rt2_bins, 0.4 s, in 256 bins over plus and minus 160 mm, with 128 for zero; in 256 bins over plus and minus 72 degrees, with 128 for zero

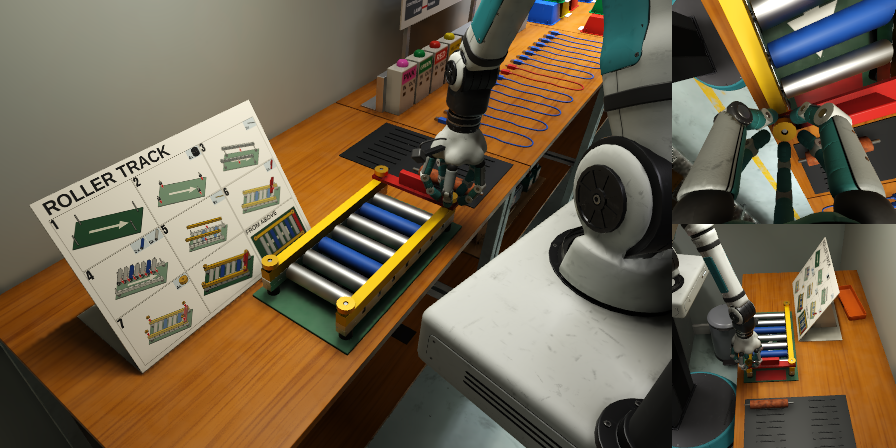R 424 -193 90, 0 0 -100, 46 -89 0, 35, tips 0 -26 146, 25 -8 147, 15 21 147, -15 21 147, -24 -9 147. Base. Camera -41 501 662, 59 -50 -63, -65 -76 -1

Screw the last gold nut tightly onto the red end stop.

0 127 127 128 127 128 209 197 128 128 128 128 129 128 128 128 128 128 128 128 128 128 128 128 128 128
